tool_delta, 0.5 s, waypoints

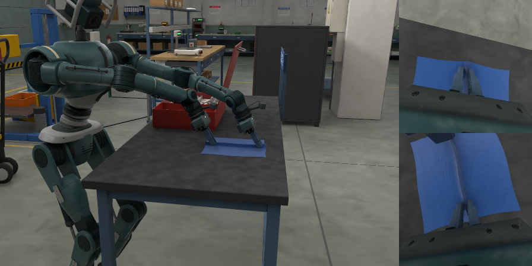R 58 486 1533, 49 86 -11, -19 -1 -98, 12. L 247 486 1505, 49 87 -9, -19 0 -98, 12. Base. Camera 503, 0 28 96, 100 -1 0

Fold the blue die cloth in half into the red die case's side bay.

R500501502499499500494 L498501502500500500494 B500500500
